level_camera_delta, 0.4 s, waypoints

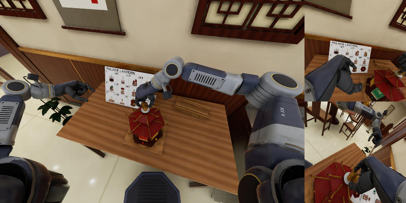R -36 422 324, 0 100 1, -100 0 1, 22, tips 15 22 125, 15 73 125, 6 44 73, -10 40 65, -22 40 57. L -329 407 380, 78 61 -11, -15 0 -99, 33, tips 15 -14 124, 15 -80 125, 6 -43 74, -10 -40 66, -21 -39 59. Base. Camera 739, 0 77 64, 100 0 0

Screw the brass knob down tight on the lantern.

R500500500499500499496t500501500i500493500m500500502r500500501l501500501 L500500500500500500501t500500500i500501500m500500499l500500500 B500500500
